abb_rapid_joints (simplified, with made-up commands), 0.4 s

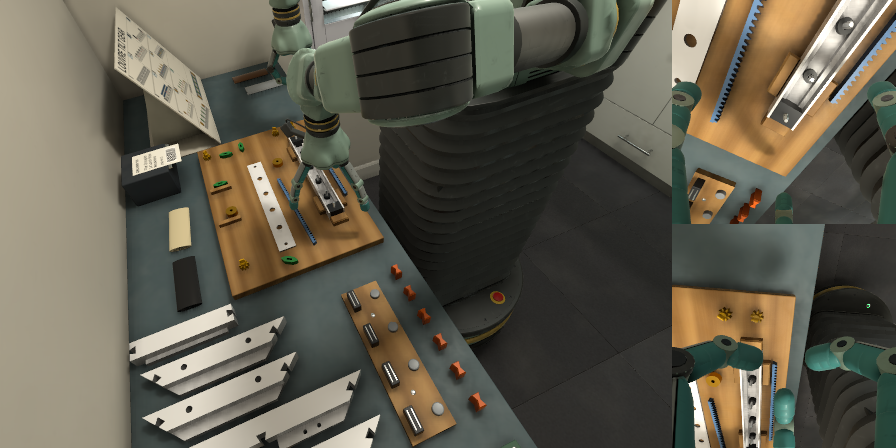R joints 90 64 -91 135 -126 109 61, 350 -280 905, 0 0 -100, -90 43 0, 38, tips 0 -27 133, 23 14 133, -23 14 132. L joints 104 19 -119 117 -109 74 -44, 402 60 855, 0 0 -100, -47 -88 0, 142, tips 0 82 147, 70 -41 147, -70 -41 147. Torso joints 322. Base. Camera 550 561 1368, -18 -62 -77, -92 38 -8
T_ROB_R: MoveAbsJ [90.0,64.0,-90.7,135.0,-125.6,108.9,61.3], v10, fine, tool0;
T_ROB_R: g_MoveTo 38.1;
T_ROB_R: Set_thumb [0.0,-27.0,132.5];
T_ROB_R: Set_index [23.3,13.6,132.7];
T_ROB_R: Set_middle [-23.4,13.7,132.3];
T_ROB_L: MoveAbsJ [104.3,18.8,-118.7,117.0,-109.1,73.9,-44.4], v10, fine, tool0;
T_ROB_L: g_MoveTo 142.1;
T_ROB_L: Set_thumb [0.0,81.7,146.9];
T_ROB_L: Set_index [70.3,-40.7,147.1];
T_ROB_L: Set_middle [-70.2,-40.7,147.0];
Set_torso [322.3];
Set_base [0.0,0.0,0.0];

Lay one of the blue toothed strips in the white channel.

T_ROB_R: g_MoveTo 38.2;
T_ROB_R: Set_thumb [0.0,-26.9,132.5];
T_ROB_R: Set_index [23.6,14.3,132.7];
T_ROB_R: Set_middle [-23.5,13.8,132.2];
T_ROB_L: MoveAbsJ [105.3,17.1,-119.0,113.2,-105.9,73.2,-58.8], v40, fine, tool0;
T_ROB_L: g_MoveTo 114.6;
T_ROB_L: Set_thumb [0.0,65.1,146.3];
T_ROB_L: Set_index [55.5,-32.1,146.8];
T_ROB_L: Set_middle [-54.6,-31.4,146.7];
Set_base [0.1,0.1,0.0];
